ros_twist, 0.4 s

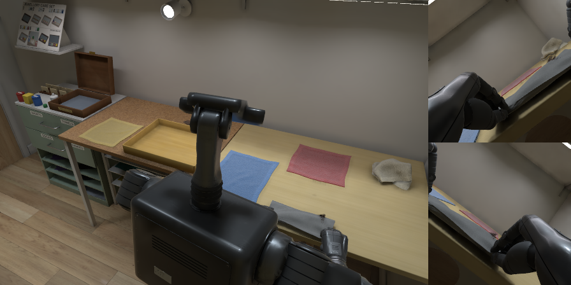R 440 -216 776, 72 25 -65, 61 23 76, 0, tips 15 41 124, 21 51 126, 4 48 125, -13 49 122, -28 51 109. L 421 -33 777, 75 -7 -66, -65 8 -75, 0, tips 15 -43 124, 21 -52 126, 4 -49 126, -13 -49 122, -28 -51 110. Base. Camera -337 -272 1602, 71 46 -54, 54 -84 -1

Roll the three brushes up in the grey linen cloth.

right_twist: {linear: {x: -0.028, y: -0.001, z: 0.013}, angular: {x: -0.01, y: 0.04, z: 0.00}}
right_gripper: {position: 0.023}
right_thumb: {thumb_x: -0.002, thumb_y: -0.044, thumb_z: 0.006}
right_index: {index_x: -0.002, index_y: 0.041, index_z: 0.000}
right_middle: {middle_x: -0.001, middle_y: 0.030, middle_z: 0.000}
right_ring: {ring_x: 0.001, ring_y: 0.027, ring_z: 0.000}
right_little: {little_x: 0.003, little_y: 0.031, little_z: -0.001}
left_twist: {linear: {x: -0.028, y: -0.002, z: 0.014}, angular: {x: 0.02, y: 0.03, z: 0.00}}
left_gripper: {position: 0.021}
left_thumb: {thumb_x: 0.000, thumb_y: 0.032, thumb_z: 0.002}
left_index: {index_x: -0.002, index_y: -0.028, index_z: 0.002}
left_middle: {middle_x: 0.000, middle_y: -0.028, middle_z: 0.002}
left_ring: {ring_x: 0.002, ring_y: -0.023, ring_z: 0.000}
left_little: {little_x: 0.004, little_y: -0.027, little_z: 0.000}
cmd_vel: {linear: {x: 0.000, y: 0.000}, angular: {z: 0.000}}
